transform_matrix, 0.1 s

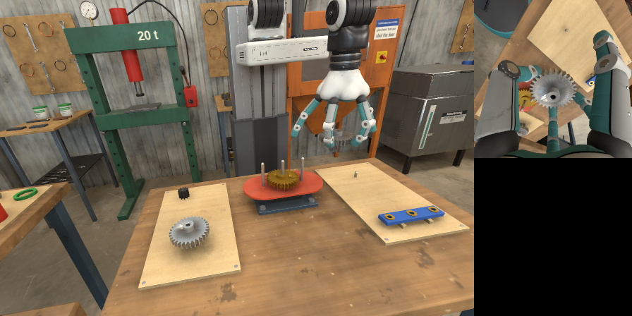R 561 -2 151, 1 1 -100, 96 -27 0, 73, tips 0 -44 146, 94 -31 143, 26 36 146, -26 36 146, -94 -31 143. Base. Camera 1002 -324 350, -89 15 -43, 21 97 -8
matrix: 0.266 0.964 0.006 0.561 0.964 -0.266 0.007 -0.002 0.009 0.004 -1.000 0.151; gripper: 0.073; thumb: 0.000 -0.044 0.146; index: 0.094 -0.031 0.143; middle: 0.026 0.036 0.146; ring: -0.026 0.036 0.146; little: -0.094 -0.031 0.143
base: 0.000 0.000 0.000

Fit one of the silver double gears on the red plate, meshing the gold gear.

matrix: 0.278 0.961 0.000 0.559 0.961 -0.278 0.005 -0.050 0.005 -0.002 -1.000 0.159; gripper: 0.058; thumb: 0.000 -0.031 0.143; index: 0.090 -0.029 0.145; middle: 0.019 0.027 0.143; ring: -0.019 0.026 0.143; little: -0.091 -0.029 0.145
